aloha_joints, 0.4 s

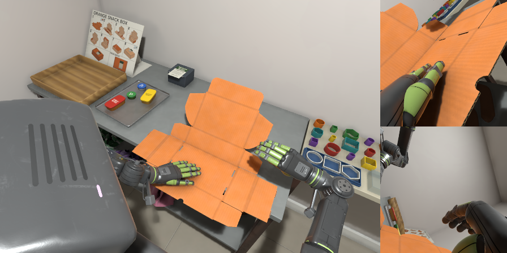R joints 47 34 -20 56 133 -90 -116, 558 -207 985, 40 81 -42, -43 57 70, 84, tips 15 -3 125, 21 96 125, 4 97 125, -13 97 122, -27 96 107. L joints 59 45 -96 128 7 -56 72, 390 45 803, 20 -15 -97, -80 54 -25, 31, tips 56 -104 74, 27 -146 94, 4 -154 101, -18 -145 98, -40 -123 86. Torso joints 381. Base. Camera 24 -178 1564, 63 32 -70, 50 -86 6
[1.031, 0.794, -1.681, 2.240, 0.117, -0.970, 1.254, 0.32, 0.056, -0.104, 0.074, 0.027, -0.146, 0.094, 0.004, -0.154, 0.101, -0.018, -0.145, 0.098, -0.040, -0.123, 0.086, 0.827, 0.597, -0.349, 0.981, 2.322, -1.575, -2.031, 0.88, 0.015, -0.003, 0.125, 0.021, 0.096, 0.125, 0.004, 0.097, 0.125, -0.013, 0.097, 0.122, -0.027, 0.096, 0.107, 0.381, 0.000, 0.000, 0.000]

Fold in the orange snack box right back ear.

[1.060, 0.769, -1.698, 2.198, 0.231, -0.983, 1.228, 0.16, 0.056, -0.104, 0.074, 0.027, -0.144, 0.095, 0.001, -0.133, 0.119, -0.017, -0.141, 0.101, -0.040, -0.123, 0.085, 0.891, 0.715, -0.503, 1.163, 2.165, -1.567, -1.846, 0.89, 0.015, -0.003, 0.125, 0.021, 0.096, 0.125, 0.004, 0.097, 0.125, -0.013, 0.097, 0.122, -0.027, 0.098, 0.106, 0.382, 0.000, 0.000, 0.000]
